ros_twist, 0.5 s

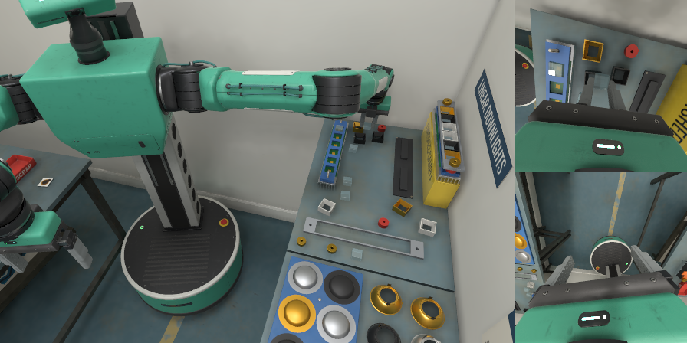R 577 39 1115, 0 0 -100, 0 -100 0, 110. L -51 811 876, -16 6 -99, 30 95 1, 27. Base. Camera 880 430 1633, -69 -2 -72, 3 100 -6

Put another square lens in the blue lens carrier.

right_twist: {linear: {x: 0.000, y: 0.000, z: 0.000}, angular: {x: 0.00, y: 0.00, z: 0.00}}
right_gripper: {position: 0.110}
left_twist: {linear: {x: 0.018, y: -0.181, z: -0.012}, angular: {x: 0.01, y: 0.00, z: -0.07}}
left_gripper: {position: 0.023}
cmd_vel: {linear: {x: 0.000, y: 0.000}, angular: {z: 0.000}}
